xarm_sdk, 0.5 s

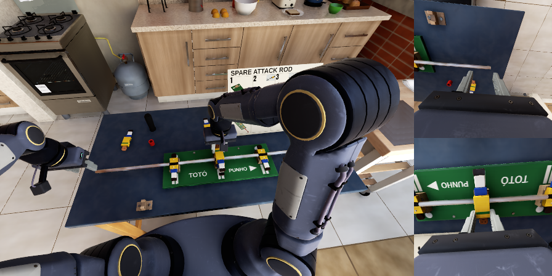R 404 -102 73, 1 0 -100, -2 100 0, 31. L 345 355 140, 21 0 -98, 1 100 0, 46. Base. Camera 45 -9 638, 60 -8 -80, -13 -99 0
right.set_servo_cartesian([404.1, -101.9, 72.6, -179.8, 0.5, -179.1])
right.set_gripper_position(240)
left.set_servo_cartesian([344.6, 354.7, 139.6, -179.9, 12.0, 179.2])
left.set_gripper_position(353)
base.move(0.0, 0.0, 0.0)

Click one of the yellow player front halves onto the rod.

right.set_servo_cartesian([402.8, -103.0, 61.0, -179.8, -0.1, -180.6])
right.set_gripper_position(0)
left.set_servo_cartesian([344.8, 355.0, 139.5, -179.9, 12.0, 179.2])
base.move(0.0, 0.1, 0.0)
